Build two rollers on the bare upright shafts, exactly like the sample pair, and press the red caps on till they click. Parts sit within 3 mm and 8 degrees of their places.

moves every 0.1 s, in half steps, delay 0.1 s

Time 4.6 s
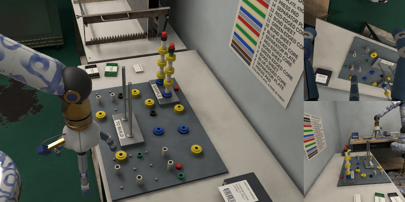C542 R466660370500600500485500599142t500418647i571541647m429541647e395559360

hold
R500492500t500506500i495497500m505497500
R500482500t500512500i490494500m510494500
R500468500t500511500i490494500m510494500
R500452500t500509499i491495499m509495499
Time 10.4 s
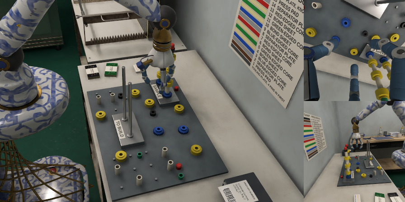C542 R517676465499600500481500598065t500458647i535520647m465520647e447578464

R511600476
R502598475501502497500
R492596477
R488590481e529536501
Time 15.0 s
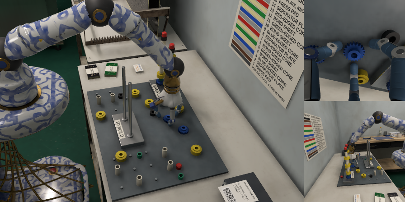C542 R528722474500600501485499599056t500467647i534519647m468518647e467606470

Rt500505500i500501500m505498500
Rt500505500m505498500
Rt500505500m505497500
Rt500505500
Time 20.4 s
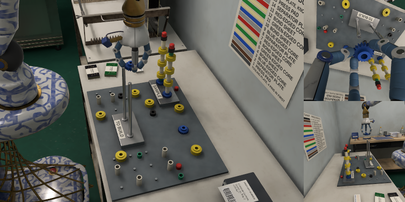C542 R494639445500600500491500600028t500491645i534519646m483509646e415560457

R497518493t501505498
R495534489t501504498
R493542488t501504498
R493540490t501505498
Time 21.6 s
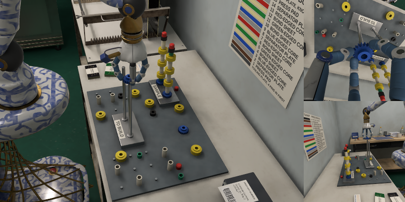C542 R492650442500600500491500600028t500491645i534520646m483509646e417560456

R499508498t501504498
R499510498t501504498
R500508500t501504498
R500508500t501504498
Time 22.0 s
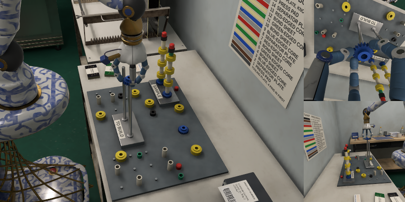C542 R492652442500600500491500600028t500491645i534520646m483509646e417560456

R500508500500498500500t501504498
R500510500t501504498
R500510500t501504498
R500512500t501504498i484492495m512500496
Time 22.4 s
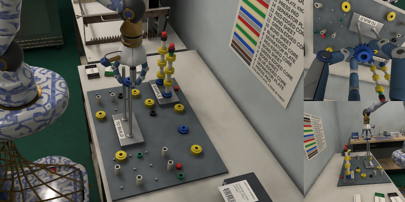C542 R492654442500600500490500599028t500491645i533520646m483509646e418561456

R499510498t501504498m513500496
R499510498t501504498
R500508500t501504498
R500506500t501504499m513499495
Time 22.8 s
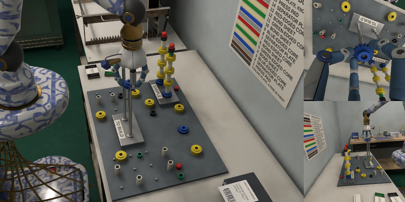C542 R492656442500600500490500600028t500491645i533520646m483509646e419561456

Rt501504499
Rt501504498
Rt501504498
Rt500496499
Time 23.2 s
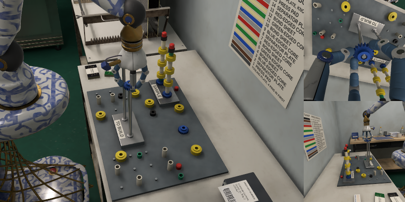C542 R492656442500600500490500600028t500491645i533520646m483509646e419561456

Ri490495497m509499497
Rt500496499
Rt500496499i490496498
Rt500496499
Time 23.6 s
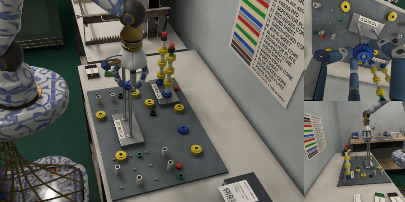C542 R492656442500600500490500599031t500487644i533519646m482509647e419561456

Rt500495500i490497498
Rt500493501i492497498m508499497
hold
hold
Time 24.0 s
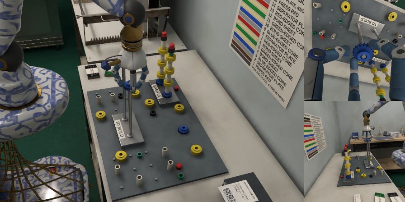C542 R492656442500600500490500600036t500480644i533519646m482509647e419561456

hold
R500512496516500502500
R499530494532500504500
R501546491538500503500
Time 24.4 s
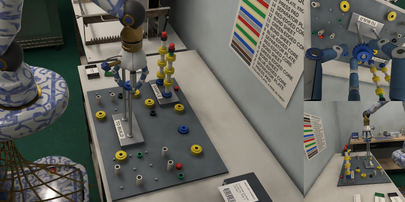C542 R492658442499600508490492599037t500478644i533519646m482509647e422562454

R499556494538500503500
R499562494539500505500
R499566494539500505500
R499566494536500502500e557544456
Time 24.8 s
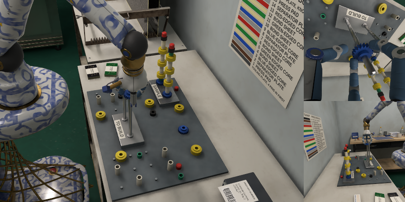C542 R492670442496593536491464593038t500478644i533520646m482509647e434569445

R499566494529500501500
R498570496516500502500
R499578498
R499586498
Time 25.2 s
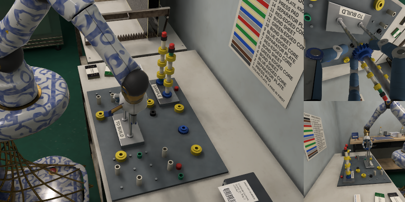C542 R492685442494586551492448585038t500478644i533520646m482510647e444578438

R499592498
R499594498
R499590498
R498574496
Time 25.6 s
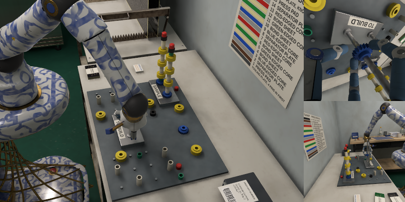C542 R492705442494585552492448585038t500478644i533519646m482510647e453589433

R498556496e525534492
R497536499
R497522499
R499510498
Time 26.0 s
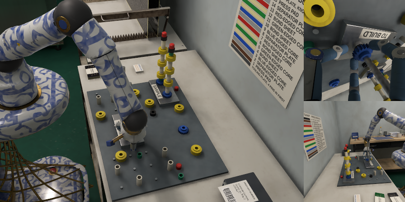C542 R492715442495586551492448585037t500480644i533520646m482510647e456594431

Rt500490503m508498497
R498506501t500488504m508497497
hold
Rt500491504i495497499m506498498
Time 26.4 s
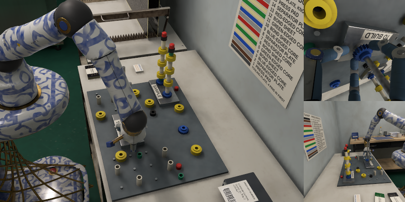C542 R492715442495586551492449585037t500480643i533520646m481511647e456594431

Rt500497501i498499499m502500499
R498508501t500499500i500501500m500501500
R498508501i501501500m499501500
Rt500496501i502501500m499501500
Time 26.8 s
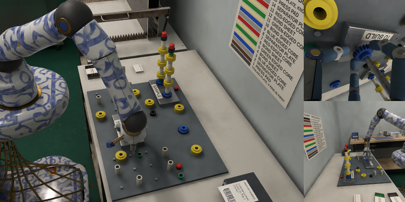C542 R492716442495586551492449585038t500482641i534521646m480512647e456594431

R499500498t500494502i502501500m498501500
R499492494t500487503i505503500m494503499
R501478487497500499500t500480505i506503501m489507500
R500466478496500500500t500478505i504501501m490506500
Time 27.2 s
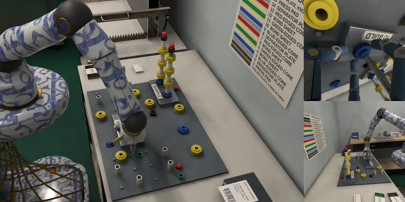C542 R492714440495586550491449586053t500471644i538523646m474515647e455593431

R493448464487500499500t500488503i500499501m493504500
R488434446475502498500t500498501i498498500
R480436439466502497500t500503500i497498500
R474450435464500498500i496498500
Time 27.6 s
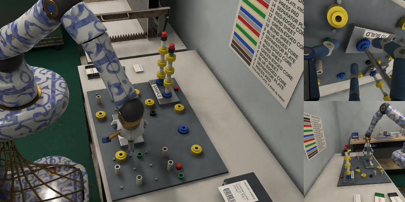C542 R490702429497593535492465593064t500461647i538522647m467519647e448582436

R472470429464500498500i496498500
R469488426464500498500i496498500
R471514432466500497500i497498500
R476538443469500498500
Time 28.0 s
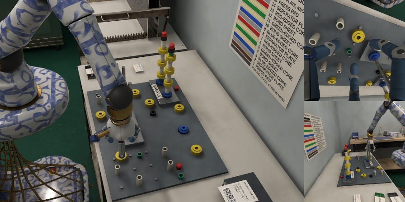C542 R483699413500599511492489599061t500462647i534520647m467519647e443576441

R485550465478500500500e526522511
R493548483487500501500e528526505
R498530494e518516501
R497510499497500499500
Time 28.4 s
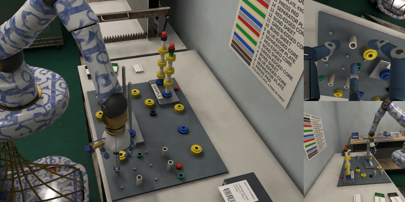C542 R481708408500600500492500600060t500462647i533519647m467519647e447580441

hold
hold
R502506495t500503500i497498500m503499500
R501514491t500505500i495497500m505498500
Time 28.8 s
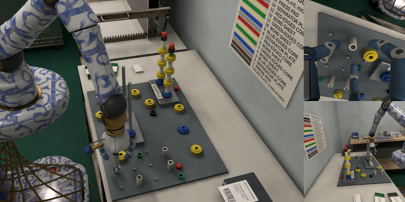C542 R481709408500600500492500600059t500463647i532519647m468519647e448580441

R499520494t500505500m505497500
R499524498t500505500i495497500m504497500
R500524500t500505500i495497500m504497500
R500522500t500505500i495497500m504497500
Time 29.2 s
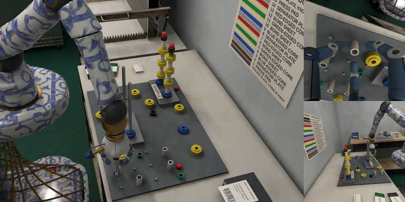C542 R481714407500600500492500600045t500469647i526515647m473515647e450583439

R502518499t500505500i495497500m505498500
R500512500t500505500i495497500m505498500
R500506500t500505500i495497500m505498500
Rt500505500i495497500m504497500
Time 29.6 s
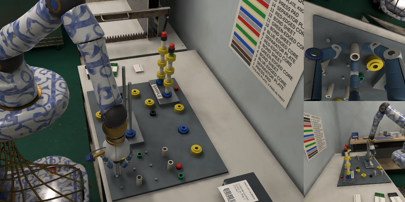C542 R481717407500600500492500600032t500476647i520512647m479513647e451585438

Rt500505500i495497500m504497500
Rt500505500i495497500m504497500
Rt500505500i495497500m505497500
Rt500505500i495497500m505497500
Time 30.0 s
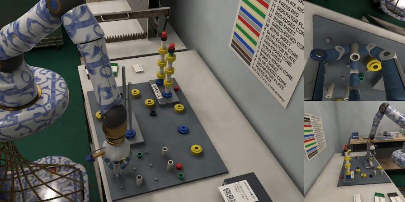C542 R481717407500600500492500600020t500482647i515508647m484509647e451585438

Rt500505500i495497500m505497500
Rt500505500i495497500m505497500
Rt500502499i496498498m504498498
Rt500506496i491495494m509495494
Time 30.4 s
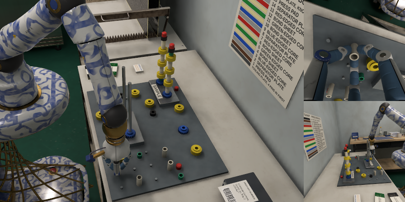C542 R481717407500600500492500600014t500485647i512507648m486508648e451585438

Rt500510494i486492491m514492491
Rt500511494i485492491m515492491
Rm514493492
Rt500510495
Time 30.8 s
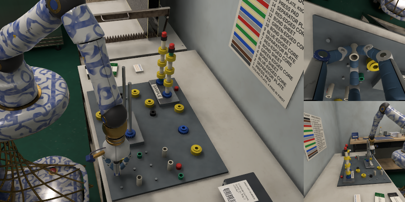C542 R481717407500600500492500600012t500486646i512506647m487507646e451585438

R500494500
R501470502
R500444504
R503420512
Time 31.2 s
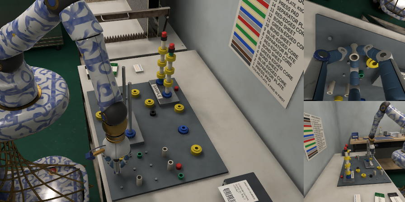C542 R482711407500600500492500600012t500486646i512506647m487507646e448581440

R504404520
R507398527e449450548
R508398529e447456544
R510398533e444460537
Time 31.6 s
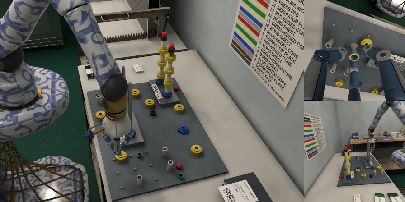C542 R483689412501600499492501600012t500486646i512506647m487507646e437570449

R508400534
R509400537
R510400539
R509404542
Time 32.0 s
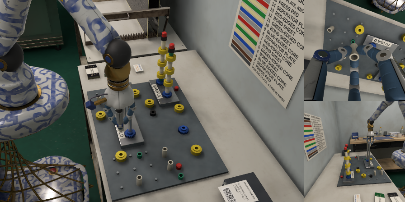C542 R485667420501600499492501600012t500486646i512506647m487507646e423563455

R511406545501498502500
R513408551
R513412557
R513428566
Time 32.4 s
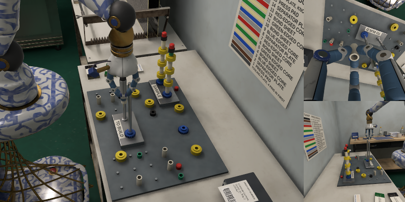C542 R487647431500600499491501600012t500486646i512506647m487507646e414560457

R513448573
R513478566m513492493
R511506552502498499500
R506524530
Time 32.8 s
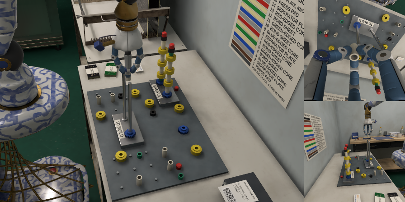C542 R489642444500600499491501600012t500486646i512506647m487507646e412559459

R504528514
R502518504
hold
hold
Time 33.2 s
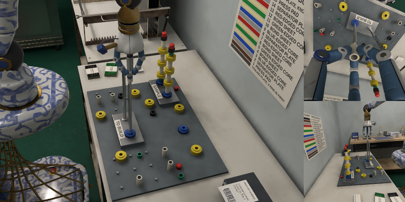C542 R490645446500600500490500600012t500486646i512506647m487507646e413559459

hold
R500504500
R499508503
R499510503
R500510500
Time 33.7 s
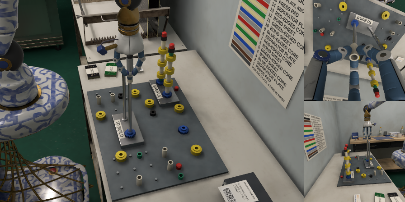C542 R490647447500600500490500600012t500486646i512506647m487507646e413559459

R500510500
R500510500
R500510500
R500510500
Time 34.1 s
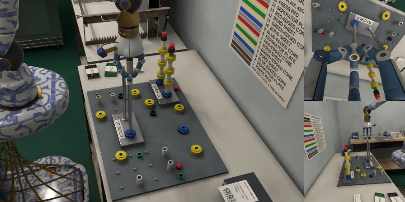C542 R490649447500600500490500600012t500486646i511506647m487507646e414560459

R500510500
R500510500
R500506500
R500502500
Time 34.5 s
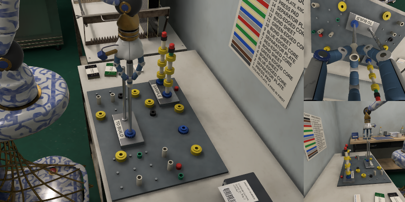C542 R490651446500600500490500600012t500486646i511506647m487507646e415560460

hold
hold
Rt500496499i491495495m509495496
hold
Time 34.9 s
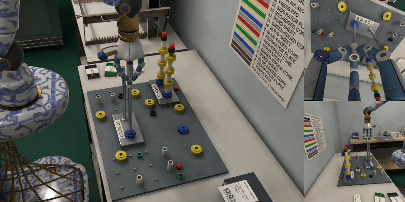C542 R490651447500600500490500600013t500485646i511506646m487507646e415560460

Rt500496499
Rt500496499i491498496m509498496
Rt500496499i490498496
Rt500495500
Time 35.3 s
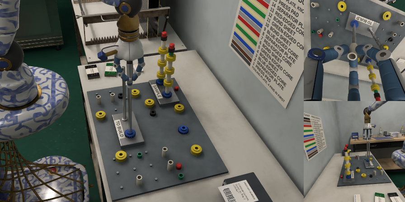C542 R490651447500600500490500600016t500478645i512504646m487505646e415560460

hold
hold
hold
R500514496516500502500
R499532494532500504500
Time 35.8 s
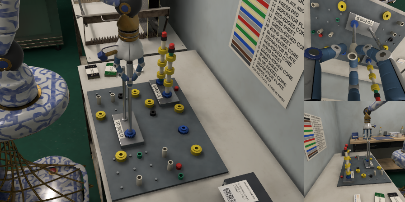C542 R490652447500600501490499599018t500475645i511504646m487505646e416560459

R501552491539500505500
R501566491541500504500
R501574493540502502500
R501576493538502503500e572538469
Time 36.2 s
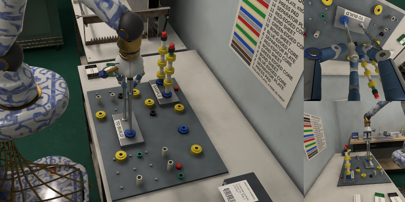C542 R490663446497595530491470595018t500475645i511505646m487507646e428565454

R501576493534500503500
R499578494527500502500
R499580494515500500500
R500584496
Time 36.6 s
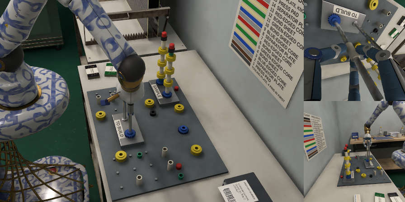C542 R490679446495586550492449586018t500475645i511505646m487507647e442574447

R499590498
R499592498e548546486
R499580498e541544489
R499562498e530536489
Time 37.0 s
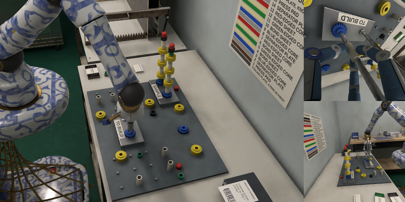C542 R490698446494586551491448585019t500475645i511505646m487507647e451584444

R498540496e520524491
R498524496
R499510498
hold
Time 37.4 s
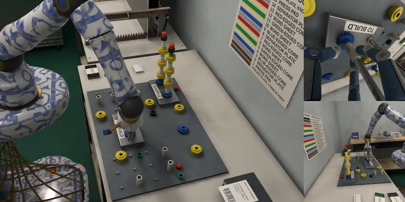C542 R490706446495586551491448585019t500475645i511505646m486507647e454587443

hold
R501502497t500501501i495499498m505498498
Rt500501500i499500500m501500500
R499502498t500499500i501500500m499500500
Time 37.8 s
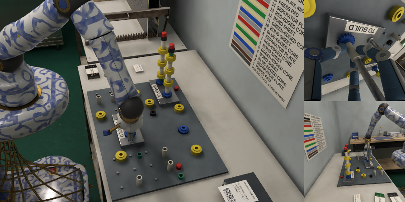C542 R490706446495586551491449585019t500476646i512506647m486508647e454587443

Rt500497500i501501500m499501500
R501496497t500496500i502501499m498501499
R501490493t500496500
R502480488t500491500i512507499m489506499
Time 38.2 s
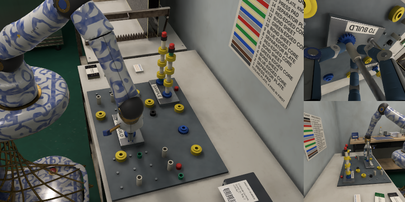C542 R490705445495586551492449585026t500472645i514507646m483510647e454587442

R501474482496500500500t500485501i522513499m481511499
R501470471488496498500t500485501i520512500m482510500
R499470461480492498500t500491500i512508500m490506500
R494480459475492498500t500498500
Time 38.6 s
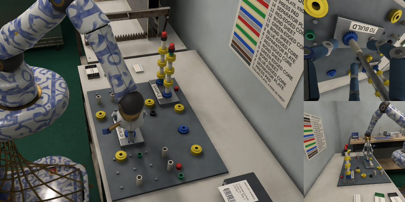C542 R490699439495590543489456589065t500456646i534519646m466520646e450582444

R489492463475492498500t500502500
R491498473481494497500t500504500
R494500485488496498500
R497500493
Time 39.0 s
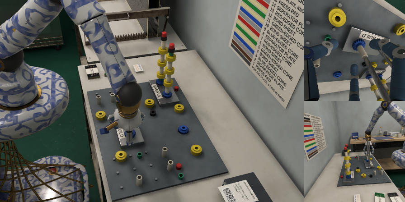C542 R488699433495595530484469594065t500459646i535520646m465520646e448579447

hold
hold
hold
R497500499498500501500
R489510494495500504500
